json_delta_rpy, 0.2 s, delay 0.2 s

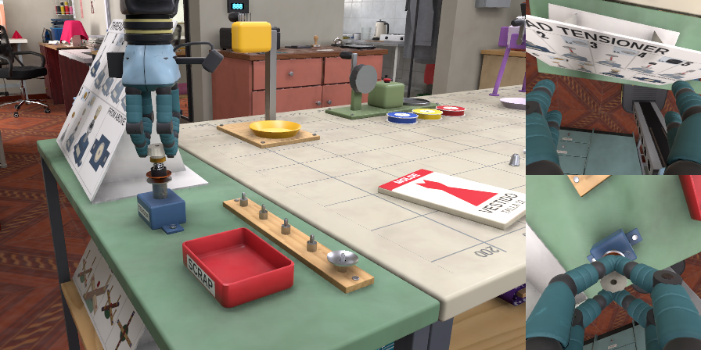R 433 11 106, 0 0 -100, -62 -79 0, 0, tips 19 -2 129, 19 5 130, -19 4 130, -19 -3 131. L 498 313 330, 0 0 -100, 0 -100 0, 112, tips 19 66 131, 19 -66 131, -19 -66 131, -19 66 131. Camera 151 -556 272, 60 73 -32, 77 -63 0

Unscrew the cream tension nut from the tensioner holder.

{"right": {"position": {"x": 0.6, "y": -0.8, "z": 0.6}, "rotation": {"roll": 0.0, "pitch": 0.1, "yaw": -2.8}, "grip": 0.10, "thumb": {"thumb_x": -0.3, "thumb_y": -10.3, "thumb_z": 0.8}, "index": {"index_x": 0.0, "index_y": 11.8, "index_z": 1.6}, "middle": {"middle_x": 0.0, "middle_y": 11.1, "middle_z": 2.8}, "ring": {"ring_x": 0.0, "ring_y": -12.9, "ring_z": 2.3}}}
